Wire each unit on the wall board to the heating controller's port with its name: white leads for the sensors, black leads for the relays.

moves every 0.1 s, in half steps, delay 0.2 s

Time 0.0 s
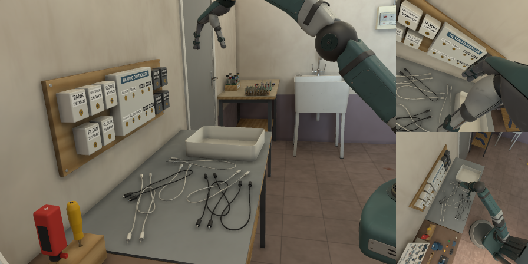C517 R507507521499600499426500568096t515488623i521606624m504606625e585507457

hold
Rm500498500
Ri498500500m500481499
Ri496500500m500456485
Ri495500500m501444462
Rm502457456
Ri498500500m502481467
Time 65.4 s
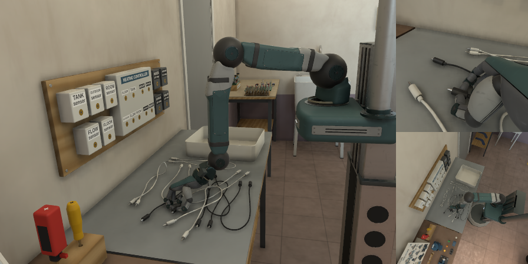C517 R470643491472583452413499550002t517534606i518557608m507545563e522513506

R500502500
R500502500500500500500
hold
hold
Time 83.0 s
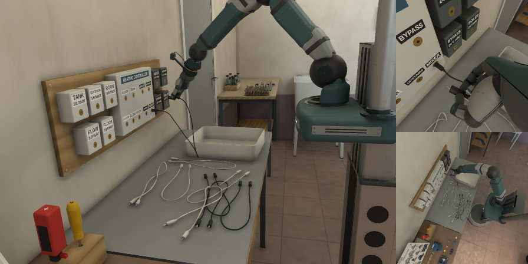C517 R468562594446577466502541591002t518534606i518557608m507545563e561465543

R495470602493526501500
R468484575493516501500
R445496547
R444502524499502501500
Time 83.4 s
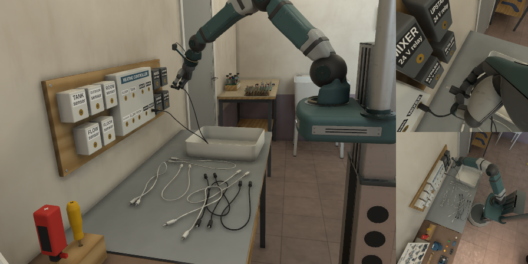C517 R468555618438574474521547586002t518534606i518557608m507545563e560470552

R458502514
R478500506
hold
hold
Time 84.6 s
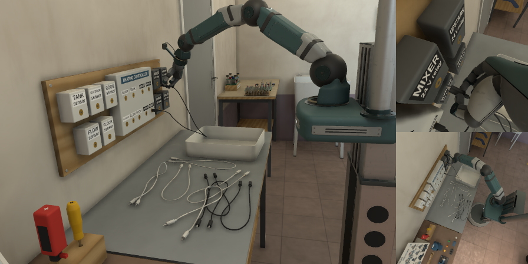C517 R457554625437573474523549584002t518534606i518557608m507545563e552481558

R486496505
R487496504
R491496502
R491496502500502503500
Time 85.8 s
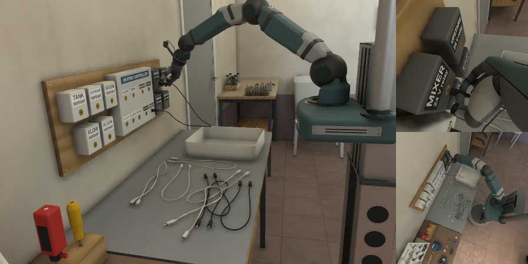C517 R453551626426565482526552582002t518534606i518558608m507545563e552480557

hold
hold
hold
hold
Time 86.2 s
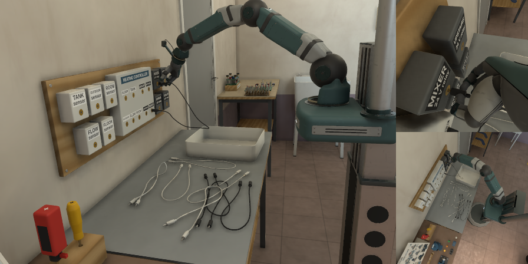C517 R453551627429568480526551582002t518534606i518558608m507545563e551481558

hold
R497500500t500508496i502490494
R496500498t501517490i504482488m500500501
R492500500t503525483i506475480
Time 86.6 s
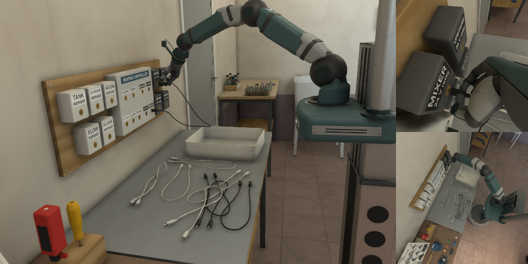C517 R453551627429568480526551582002t518534606i518558608m507545563e551481558

R487500501
R484500501t503526482i506474479m500500499
R482500501
R480500502500498500500
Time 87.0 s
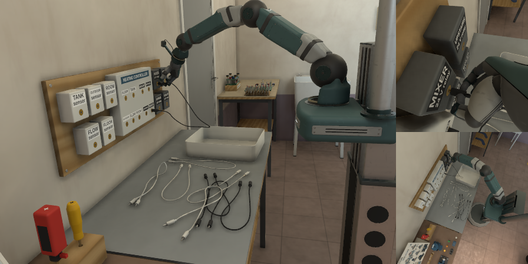C517 R452551627429568480526552582002t517535606i518558608m507545564e551482558

R480500502
R479498503
R474498504
hold
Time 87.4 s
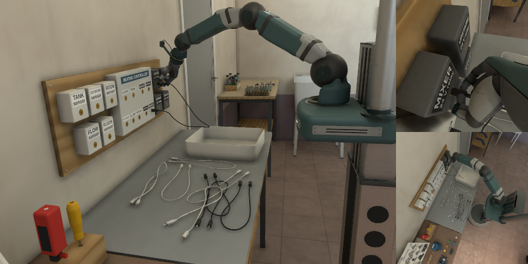C517 R451551627430568479526552581001t516535606i518558609m507545563e549484559

hold
R490500501
R497500497501500501500t506519488i505478485
R499500496t502507497i502492496
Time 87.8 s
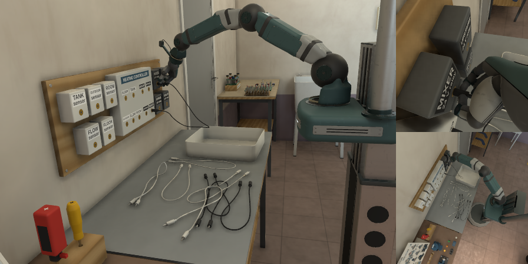C517 R450551627429568479526552581001t513536605i518559609m507545563e549485559

Rt500499500i500501500
Rt499496501i499503500
Rt499494501i499505499
Rt501490502i499508498m500499505
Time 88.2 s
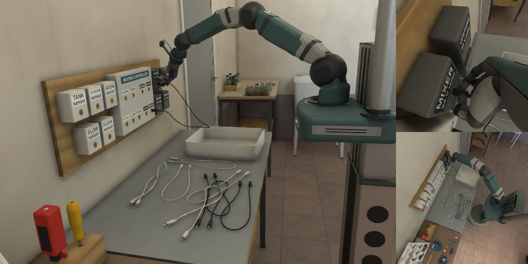C517 R450551627429567480526552581002t514536605i519560610m507545563e550483558

Rt503494501i499508498m500499506
Ri499504499m500500507
R504498502t503501500i500499500m499500506
R520484504500502500500m499500505
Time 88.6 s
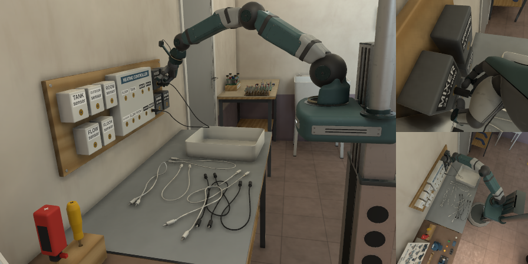C517 R449551627429567479526552582014t515527607i517568608m507544568e549484558

R539468505500504500500
R567462496500506500500m500500502
R586466481
R591478458503494494500
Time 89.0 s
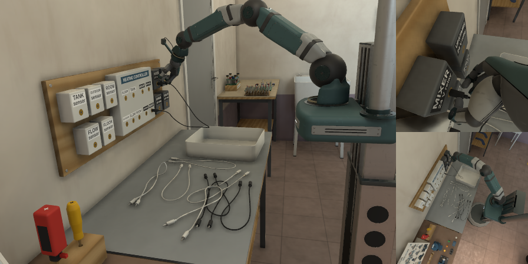C517 R454548627429567481527552581012t517528607i517567608m506544573e553480557

R584494437506482489500
R552518423512464484500
R517536414517450480500
R493546412517442480500
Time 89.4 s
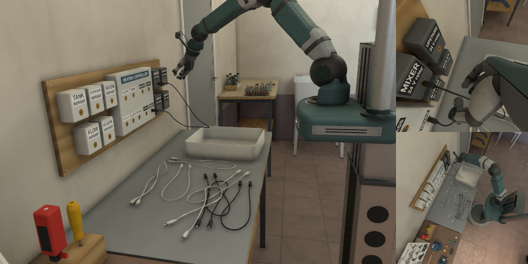C517 R474543617433571479523547585012t517528607i517567608m506544574e567462546

R484548414517442480500
R484546414517442480500
R483546416516442482500
R481546414518442484500
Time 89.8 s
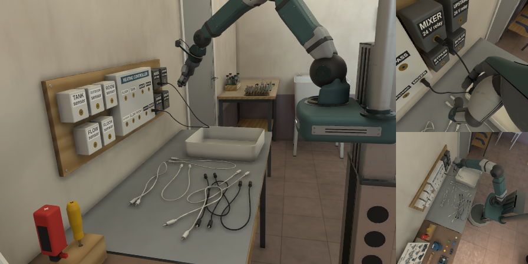C517 R474552600454582467495535593012t517528607i517567608m506544574e566461543

R483546413518442484500
R484546414516440485500
R484546414516440485500
R484544414518442487500
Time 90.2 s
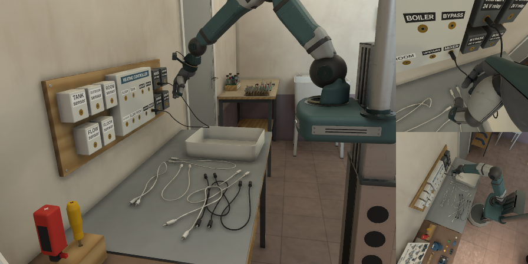C517 R472563582481591464459526587012t517528607i517567608m506544574e562462539

R484544414516442488500
R484542414516440488500
R486542416517442490500
R488540422515446492500
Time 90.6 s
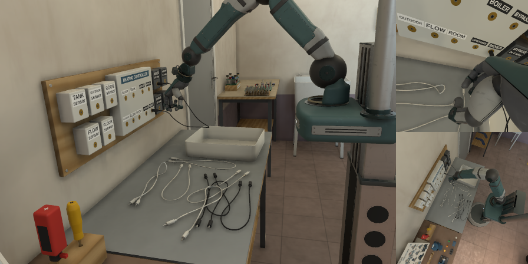C517 R470573565505596473427522564012t517528607i517567608m506544574e557465535

R490534433512454492500
R493526447509464495500
R493518463506476497500
R498510480503488497500
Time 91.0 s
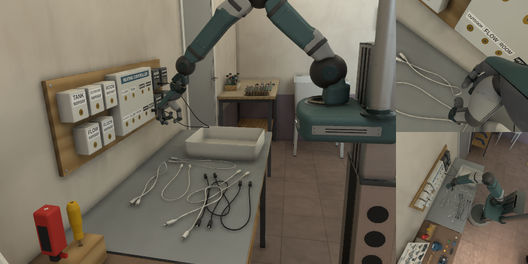C517 R468582549520597489408523533012t517528607i517567608m506544574e551468530

hold
R499500499500500500500
hold
R500498500
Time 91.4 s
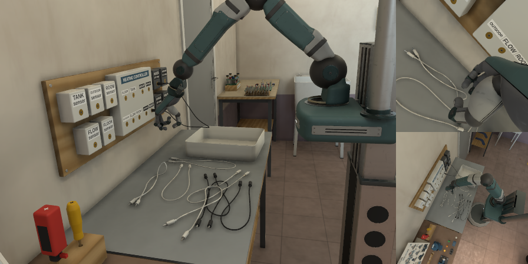C517 R467584545523597495406524523012t517528607i517567608m506544574e549469528

hold
R493510493498502504500
R481530479497506508500
R468548467494510511500i500499500
R458560457492514515500
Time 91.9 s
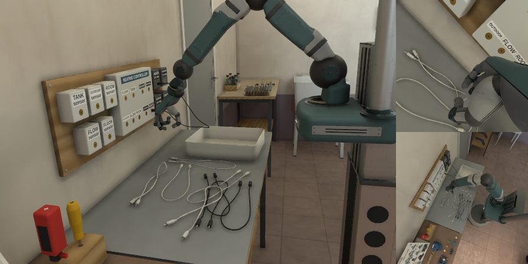C517 R467585544522597494405522523012t517528607i517567608m506544574e549469528

R453568451489516518500
R451570450489516518500
R451570450486516518500
R451570450486516518500
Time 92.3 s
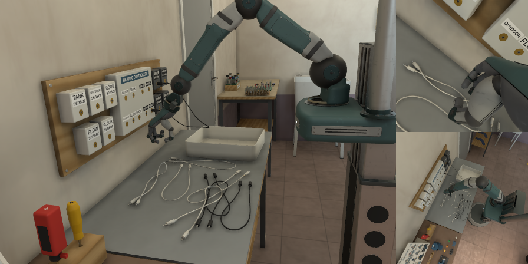C517 R457599534509599486406514532011t517528607i517566608m506544574e538480525

R453570451485514519500
R451570450485514519500
R451570450484514518500i500499500
R451572450482514519500
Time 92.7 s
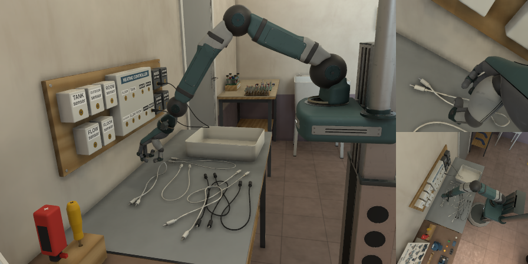C517 R446614523495597476409506542011t517528607i517566608m506544574e528494521

R453570451481514517500
R453570451481514517500
R460566458482512516500
R470558470487508512500
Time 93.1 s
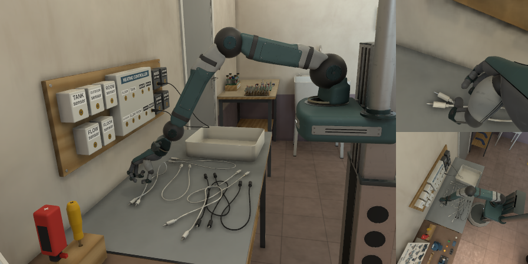C517 R436627513482592466413502550011t517528607i517565608m506544574e523508518

R481546482493506507500
R492536494496502504500
R499524499
R501512501
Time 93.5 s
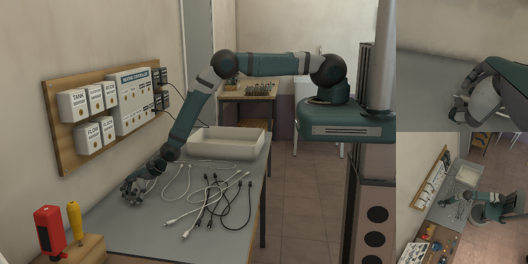C517 R429641506473587458417500555011t517528607i517565608m506544574e519525515

Rt499500500m500500501
Rt499505500i501495500
hold
Ri501495500
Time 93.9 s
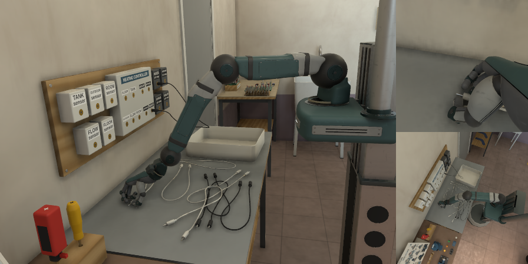C517 R428642506472586458417499555011t519529606i517565608m506544573e519526515

Ri500495500
Ri500495500
Rt498498500i500495500
Rt499496501i501495500
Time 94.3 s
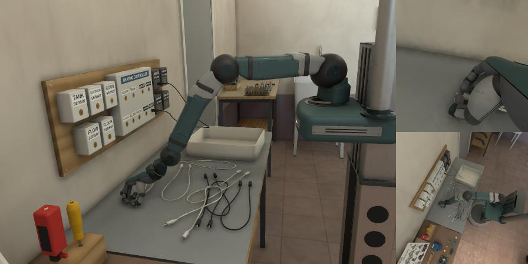C517 R428642506472586458417500555003t519533606i518560608m506544574e519526515

Rt499496500i501495499
Rt499500500i500499499
Rt499504499i500498498m500500499
Rt499507498i501496497m500500497
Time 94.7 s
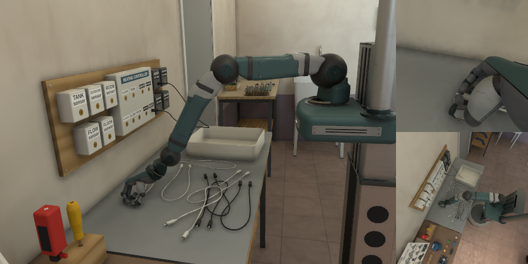C517 R428642506472586458417499555002t519532606i519554608m506544574e519526515

Rt499507498i501495497m500500497
Rt499505498m500500497
Rt499505498i500495498m500500497
R496502498t499506498i501495498m500500497
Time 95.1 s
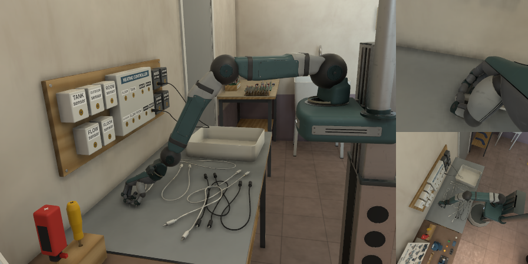C517 R428642506472586458417499555000t519536605i520551606m506544571e519527515

R489496494m500500497
R479494489500498500500i501494497m500500497
R468498486m500500497
R463500483500498500500t500503499i500496498m500500497
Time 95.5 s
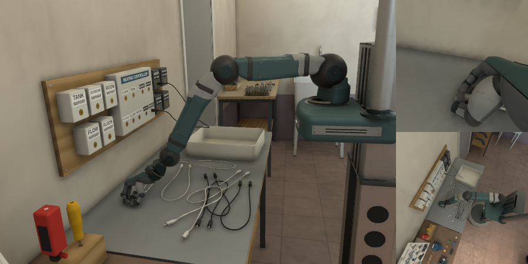C517 R427642505472586458417500555000t518537605i520551607m506544568e519527514

R461500481500496500500t500502499i500497498m500501498
R463500483
R468500486500498500500m500500501
R479500492m500500501
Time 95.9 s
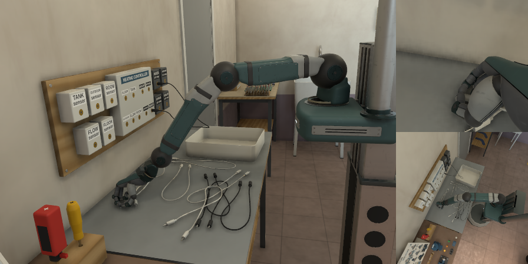C517 R420642502473586458416500554000t518537606i519551607m506544564e519533513

R492500497
hold
hold
hold
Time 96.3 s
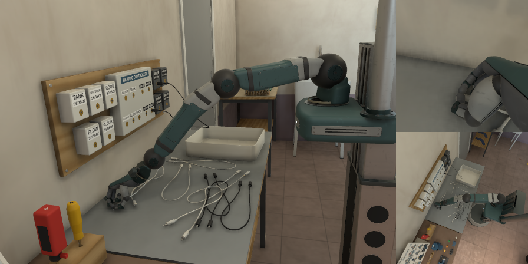C517 R415642499474586457415500553000t518536606i519551607m506544565e519538512

R500504500i501497499
R503508503t500501500i500499500
R515508522500502500500t500499500i500501500
R524504541500506500500t500497500i499503500
